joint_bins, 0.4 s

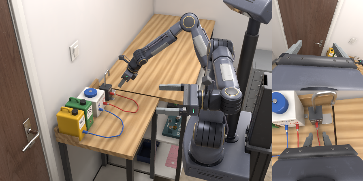R joints 7 36 10 97 -59 26 -137, 602 -226 124, 51 0 -86, 0 -100 0, 34. L joints 94 -54 -12 128 81 93 91, 230 355 496, 98 17 -7, 17 -98 9, 110. Torso joints 553. Base. Camera 45 1180 1103, 26 -78 -56, -95 -32 0

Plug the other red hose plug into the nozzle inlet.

127 98 135 148 135 135 127 172 128 128 129 128 128 128 128 255 128 128 128 128
